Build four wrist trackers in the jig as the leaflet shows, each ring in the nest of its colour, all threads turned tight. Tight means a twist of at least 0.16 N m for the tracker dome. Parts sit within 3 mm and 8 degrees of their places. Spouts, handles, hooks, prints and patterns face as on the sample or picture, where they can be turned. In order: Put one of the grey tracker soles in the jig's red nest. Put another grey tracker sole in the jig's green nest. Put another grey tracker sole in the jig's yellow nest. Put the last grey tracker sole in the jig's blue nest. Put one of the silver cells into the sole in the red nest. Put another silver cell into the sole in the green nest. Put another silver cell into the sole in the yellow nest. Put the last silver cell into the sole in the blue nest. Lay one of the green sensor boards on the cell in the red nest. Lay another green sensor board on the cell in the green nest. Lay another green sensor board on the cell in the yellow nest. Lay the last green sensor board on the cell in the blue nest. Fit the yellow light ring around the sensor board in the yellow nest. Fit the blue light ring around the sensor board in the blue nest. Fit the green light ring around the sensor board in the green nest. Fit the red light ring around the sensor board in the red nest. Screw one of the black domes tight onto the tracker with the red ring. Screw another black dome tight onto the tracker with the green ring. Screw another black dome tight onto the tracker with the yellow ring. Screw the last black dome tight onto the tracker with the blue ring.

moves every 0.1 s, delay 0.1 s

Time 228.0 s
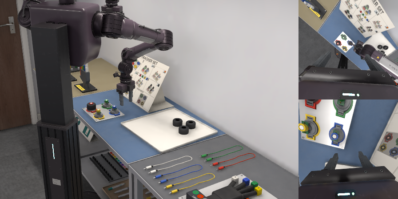C524 R472737771499600500563500577065e522631729 L450633794500600500594500466110e376541762

R550499479
R550500477
R550500477
R549499476
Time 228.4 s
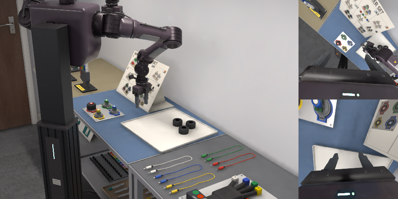C524 R494737762499600500563500577065e531624713 L450633794500600500594500466110e376541762

R548499474
R548499474
R548499473
R547500473
